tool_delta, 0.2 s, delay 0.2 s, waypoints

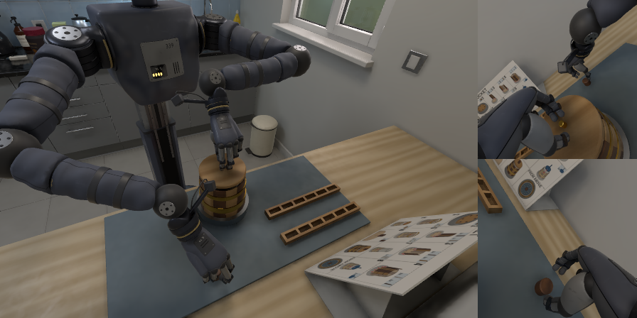R -35 581 237, 0 100 0, 79 0 -61, 46, tips 16 17 125, 23 77 126, 6 77 126, -10 40 67, -21 39 60. L -27 441 471, 4 100 -8, -38 9 92, 26, tips 16 -23 124, 24 -64 125, 6 -64 125, -10 -41 63, -22 -40 56. Base. Camera 1530, 3 67 74, 100 -5 0

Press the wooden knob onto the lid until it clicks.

R500500500500500499499t500500500i500500500m500499499r500500500l500500500 L407510439491502541494t499494500i500500500r500501502l500500502 B500500499
